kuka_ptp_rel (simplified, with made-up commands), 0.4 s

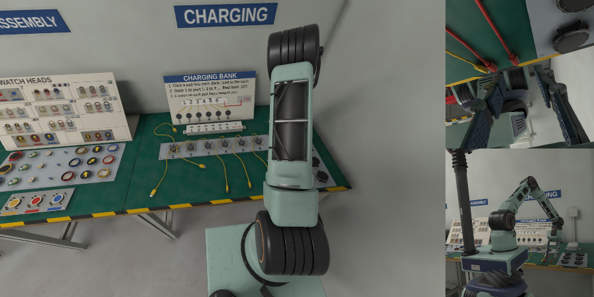R joints 7 50 -21 102 -3 77 -23, 273 -184 47, -76 4 -65, -6 -100 0, 47. Torso joints 322. Base. Camera -6 127 650, 60 -7 -79, -11 -99 0

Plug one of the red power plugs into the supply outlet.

PTP_REL {A1 -0.49, A2 2.47, A3 0.97, A4 -0.56, A5 -0.38, A6 -2.23, A7 0.06}
GRIP(21.6)
